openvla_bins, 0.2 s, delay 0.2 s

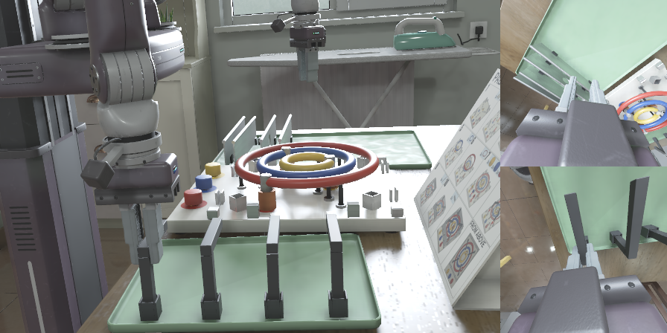R -132 108 708, 7 96 28, 100 -5 -9, 14. L 147 -228 1401, 7 96 28, 39 24 -89, 28. Base. Camera 383, -7 -96 -28

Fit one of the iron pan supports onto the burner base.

127 114 123 128 128 128 0 128 128 128 128 128 128 76 128 128 128
